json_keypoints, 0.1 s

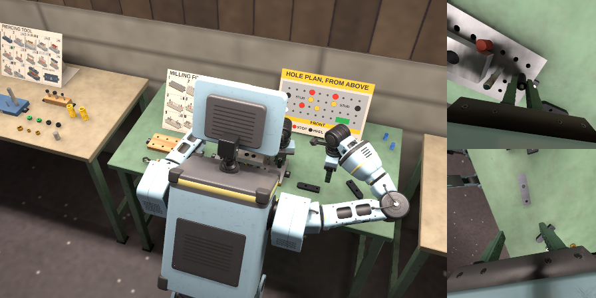R 377 -340 168, 0 -1 -100, 100 -2 0, 72. L 470 -124 60, 0 1 -100, 24 -97 0, 19. Base. Camera -763 -315 1468, 64 24 -73, 31 -95 -4
{"right": {"points": [377.2, -339.7, 287.8, 331.4, -339.3, 167.8, 423.2, -341.4, 167.9]}, "left": {"points": [470.2, -124.3, 179.9, 475.0, -142.5, 59.8, 465.8, -104.9, 60.0]}, "base": [0.0, 0.0, 0.000]}

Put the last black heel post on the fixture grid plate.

{"right": {"points": [377.1, -339.6, 287.8, 331.3, -339.3, 167.8, 423.2, -341.3, 167.9]}, "left": {"points": [470.2, -124.2, 177.9, 472.6, -133.3, 57.9, 467.9, -113.9, 58.0]}, "base": [-0.1, 0.1, 0.000]}
